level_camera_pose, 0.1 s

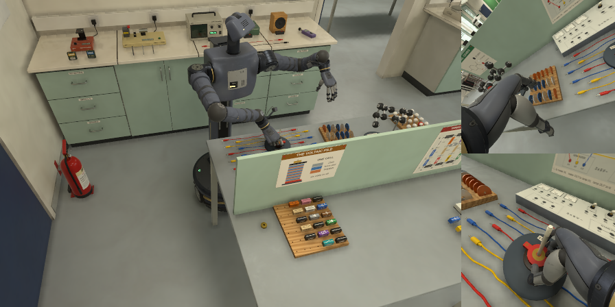R 321 1216 1339, 37 90 21, 49 0 -87, 28, tips 17 17 107, 16 76 108, 7 45 65, -10 42 58, -21 41 52. L 588 1012 1556, 0 100 0, -43 0 90, 96, tips 15 12 123, 21 -106 124, 4 -106 125, -13 -107 122, -28 -104 102. Base. Camera 1238, 2 70 71, 100 -3 0
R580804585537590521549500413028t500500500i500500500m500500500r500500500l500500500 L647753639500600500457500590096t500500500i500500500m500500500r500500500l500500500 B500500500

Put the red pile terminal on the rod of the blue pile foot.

R580805585538590521549500413030t500498501i500502500l501499501
